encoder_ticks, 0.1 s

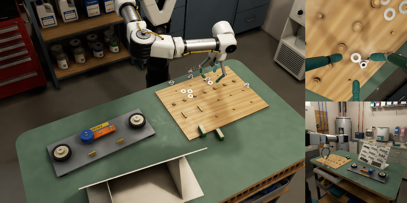R joints 84 15 -94 90 -88 84 67, 421 95 65, -14 5 -99, -98 -13 13, 62, tips 0 -37 199, 33 19 199, -33 19 199. Torso joints 396. Base. Camera 1289 -651 1066, -62 29 -73, 45 89 -2
3009,2219,983,3074,1047,3001,2815,62,0,-37,199,33,19,199,-33,19,199,396,0,0,2048

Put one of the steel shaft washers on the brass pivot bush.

3002,2215,976,3071,1040,2997,2821,43,0,-26,199,23,13,199,-23,13,199,396,0,0,2048
